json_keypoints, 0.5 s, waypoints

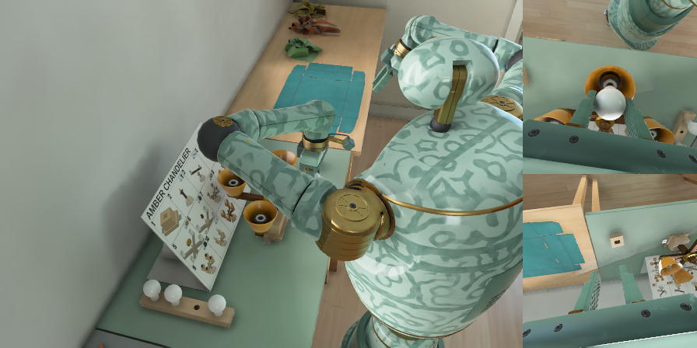R 478 -367 326, 35 33 -88, -68 73 0, 31. L 363 16 226, 1 0 -100, -48 87 0, 43. Base. Camera -279 684 1047, 60 -46 -66, -63 -78 -3
{"right": {"points": [436.1, -405.7, 431.7, 495.8, -385.3, 326.5, 461.0, -348.1, 326.4]}, "left": {"points": [362.4, 15.5, 346.5, 347.9, 43.4, 226.5, 378.3, -11.5, 226.4]}, "base": [0.0, 0.0, 0.000]}

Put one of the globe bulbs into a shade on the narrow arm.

{"right": {"points": [436.0, -406.0, 431.7, 495.7, -385.5, 326.5, 460.9, -348.3, 326.3]}, "left": {"points": [363.2, 15.4, 334.4, 350.7, 38.6, 214.4, 376.3, -7.5, 214.4]}}
